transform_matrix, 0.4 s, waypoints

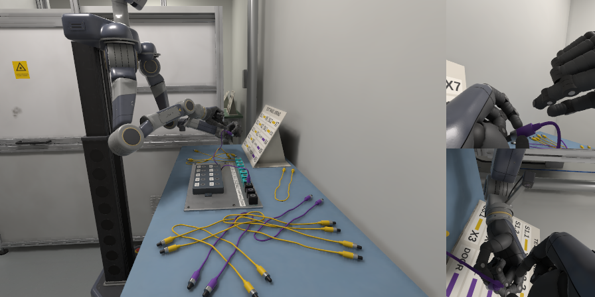R 461 5 200, 83 5 -55, 8 98 21, 12, tips 15 27 124, 15 66 126, 7 43 74, -10 41 66, -22 39 59. L 496 2 155, -14 -95 -27, -68 29 -68, 2, tips 18 -34 107, 18 -58 108, 7 -45 63, -10 -43 56, -22 -42 51. Base. Camera 395 -1159 405, 5 96 -26, 100 -5 -1
right matrix: -0.550 0.077 0.832 0.461 0.213 0.976 0.051 0.005 -0.808 0.205 -0.553 0.200; gripper: 0.012; thumb: 0.015 0.027 0.124; index: 0.015 0.066 0.126; middle: 0.007 0.043 0.074; ring: -0.010 0.041 0.066; little: -0.022 0.039 0.059
left matrix: -0.724 -0.676 -0.135 0.496 -0.090 0.287 -0.954 0.002 0.684 -0.678 -0.269 0.155; gripper: 0.002; thumb: 0.018 -0.034 0.107; index: 0.018 -0.058 0.108; middle: 0.007 -0.045 0.063; ring: -0.010 -0.043 0.056; little: -0.022 -0.042 0.051
base: 0.000 0.000 0.000

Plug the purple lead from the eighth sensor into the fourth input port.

right matrix: -0.535 -0.066 0.842 0.461 0.228 0.949 0.219 -0.003 -0.814 0.309 -0.492 0.198; gripper: 0.013; index: 0.015 0.067 0.126; little: -0.022 0.039 0.060
left matrix: -0.724 -0.677 -0.135 0.496 -0.090 0.287 -0.954 0.002 0.684 -0.678 -0.269 0.155; gripper: 0.000; thumb: 0.018 -0.040 0.104; index: 0.019 -0.051 0.104; middle: 0.007 -0.045 0.062
